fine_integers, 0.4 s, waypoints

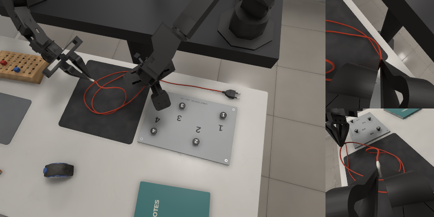R 443 -13 898, 22 70 -68, 96 -28 2, 5. L 370 166 870, -41 -28 -87, -60 80 3, 3. Camera 707 329 1467, -35 -12 -93, -26 97 -3
44274,-1251,89752,-20059,-15260,-8970,537,36986,16601,86999,8503,-24929,1808,251

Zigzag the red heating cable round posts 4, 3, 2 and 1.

44312,-625,89239,-19949,-15515,-8813,0,34115,18385,88383,14309,-21909,4011,0
